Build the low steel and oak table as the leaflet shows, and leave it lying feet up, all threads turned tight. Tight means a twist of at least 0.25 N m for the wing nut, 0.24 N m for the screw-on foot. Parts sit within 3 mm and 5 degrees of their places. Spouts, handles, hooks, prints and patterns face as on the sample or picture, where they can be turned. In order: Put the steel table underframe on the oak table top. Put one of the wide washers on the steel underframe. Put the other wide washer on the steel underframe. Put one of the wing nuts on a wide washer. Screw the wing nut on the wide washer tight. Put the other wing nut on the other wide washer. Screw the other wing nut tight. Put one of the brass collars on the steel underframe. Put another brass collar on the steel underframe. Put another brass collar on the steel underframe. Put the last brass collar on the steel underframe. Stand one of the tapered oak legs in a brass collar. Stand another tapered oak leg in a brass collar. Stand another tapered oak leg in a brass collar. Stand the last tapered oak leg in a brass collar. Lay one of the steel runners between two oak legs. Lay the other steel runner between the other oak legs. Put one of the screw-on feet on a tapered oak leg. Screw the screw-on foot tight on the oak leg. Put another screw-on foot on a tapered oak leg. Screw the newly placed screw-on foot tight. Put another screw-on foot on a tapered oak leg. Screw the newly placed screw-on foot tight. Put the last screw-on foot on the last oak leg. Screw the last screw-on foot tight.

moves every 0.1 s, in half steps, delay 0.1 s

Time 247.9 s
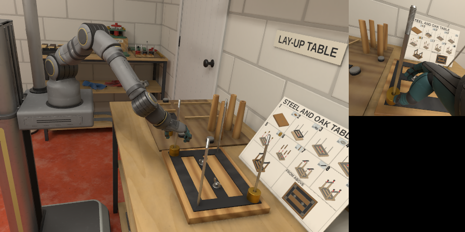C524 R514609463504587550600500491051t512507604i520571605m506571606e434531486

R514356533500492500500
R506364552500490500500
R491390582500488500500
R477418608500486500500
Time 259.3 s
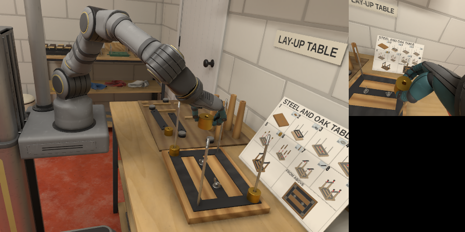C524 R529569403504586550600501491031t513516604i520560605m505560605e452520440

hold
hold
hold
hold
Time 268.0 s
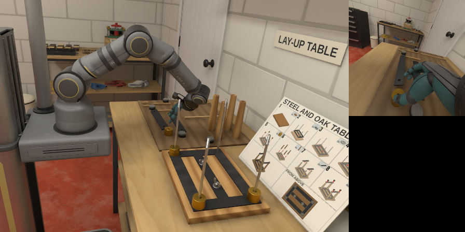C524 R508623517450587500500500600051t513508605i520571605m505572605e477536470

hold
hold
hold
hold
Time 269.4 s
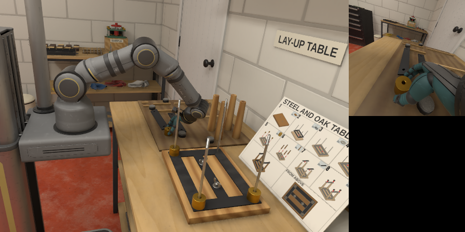C524 R507634517450587499498500600051t513508605i520571605m505572605e480542472

Rt500505500i500495500m500495500
Rm500495500
Rt500505500i500495500m500495500
Rt500504500i500495500m500495500
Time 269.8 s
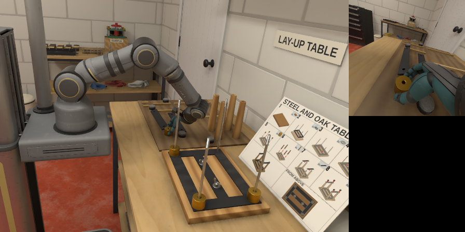C524 R508634517450587499498500600041t513512605i520566605m505566606e480542472

Rt500504500i500495500m500495500
Rt500504500i500495500m500494500
Rt500504500i500501500m500494500
Rt500501500i501500500m500499500
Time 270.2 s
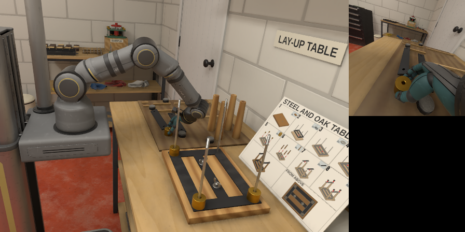C524 R508634517450587499498500600034t513515605i520562605m505561606e480542472

Rt500509498i500496499m500497498
Rt501516496i499492498m500493497
Rt500511498i499495499m500495498
Rt501512498i499494499m500494498
Rt501513497
Rt501515497i500492499m500492498
hold
Rt501516497
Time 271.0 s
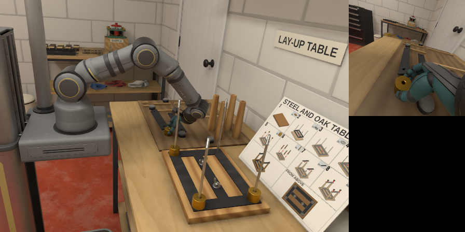C524 R508634517450587499498500600032t513517604i520561605m505561605e480542472

hold
Ri499492498
R498496499t502517496i498491498m499491497
R498484499
R501466498t502518496
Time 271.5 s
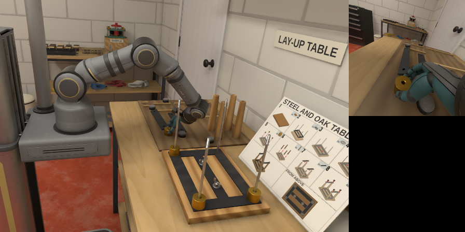C524 R507634517450587499498500600031t513517604i520561605m505561605e480542472

R505442494500506500500t502519495i499490498m500491497
R513424485500512500500t502520495m500490497
R530408470500524500500
R550400456500534500500
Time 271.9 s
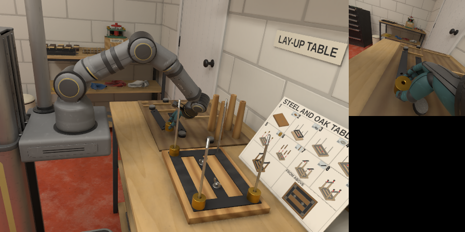C524 R509624515450587502503500600031t513517604i520561605m505560605e477535470

R565396445502542501500
R574396437502546501500
R578396435500548500500
R578396435500548500500
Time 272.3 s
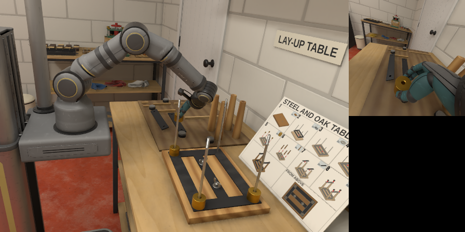C524 R520608506452587513527500596031t513517604i520561605m505560605e472529464

R578396435500548500500
R578398435500548500500
R578400435500548500500
R579400434500548500500
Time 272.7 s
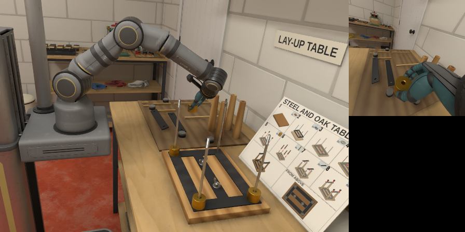C524 R533592497457587525551500586031t513517604i520561605m505560605e469525461

R578402435500548500500
R575404435501550498500
R573408438501550498500
R571414440501550498500
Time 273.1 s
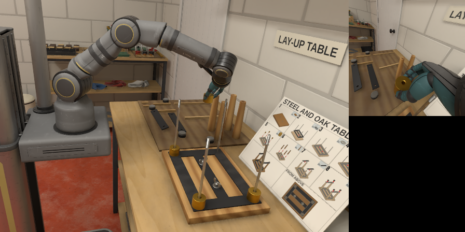C524 R545578487465587536572500570031t513517604i520561605m505560605e468525458

R568424445500548500500
R561440452500546500500
R544466466500540500500
R528490479500532500500
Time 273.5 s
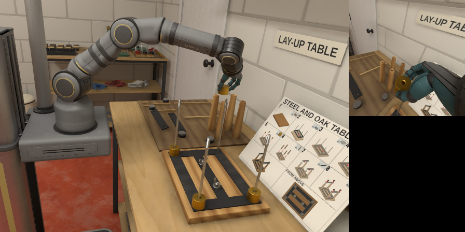C524 R555568480475587543587500550031t513517604i520561605m505560605e468525457

R513502490500522500500
hold
hold
hold
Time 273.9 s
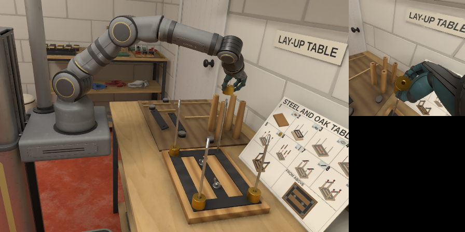C524 R557568479479587546591500541031t513517604i520561605m505560605e467524458

hold
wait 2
R500510497
R498522496500500497500
R498530496
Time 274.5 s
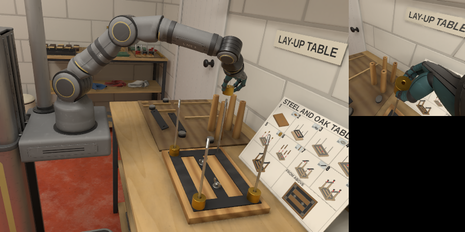C524 R557569479480587546591500541031t513517604i520561605m505560605e467524458

R500528497
R498524499
R500522500
R498516499
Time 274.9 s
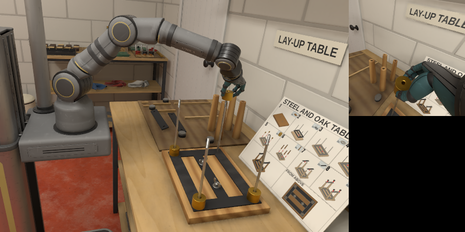C524 R557574478481587545591499541031t513517604i520561605m505560605e467524457

hold
hold
hold
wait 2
R500514500
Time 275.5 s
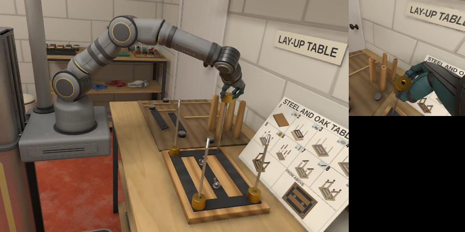C524 R557575478481587545591499541031t513517604i520561605m505560605e467524457

R500536500
R500568500
R501594498
R501616498
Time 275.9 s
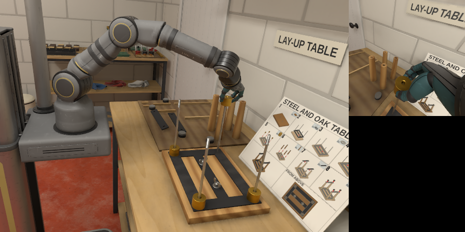C524 R557582478481587545591499541031t513517604i520561605m505560605e468526456

R501632498
R498640499e536546491
R498642499
R498638499
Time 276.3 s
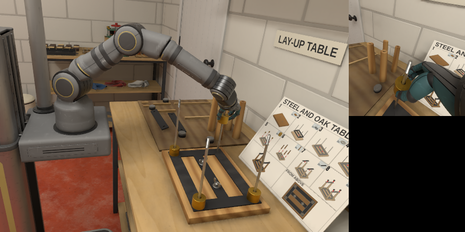C524 R557602478480587546591499541031t513517604i520561605m505560605e474532455

R498626499
R498604499
R498580499
R500556500t501520495i499489498m501491498
